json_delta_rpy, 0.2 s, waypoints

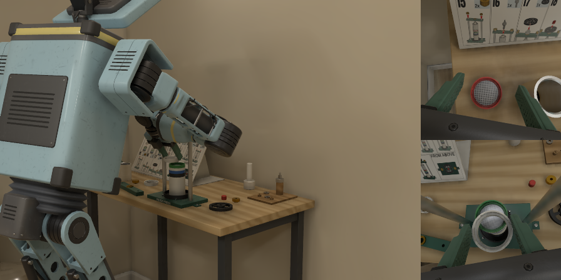R 425 -71 175, 61 -3 -79, -5 -100 -1, 58. L 639 385 72, 50 -35 -79, -58 -82 0, 78. Base. Camera -1219 -1277 570, 83 53 -16, 54 -84 0

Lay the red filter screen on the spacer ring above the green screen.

{"right": {"position": {"x": 0.1, "y": 0.0, "z": 0.1}, "grip": 0.44}, "left": {"position": {"x": 0.1, "y": -0.7, "z": -5.4}, "rotation": {"roll": 0.1, "pitch": -0.2, "yaw": 0.1}}, "base": {"forward": 0.1, "left": 0.1, "turn_left": 0.0}}
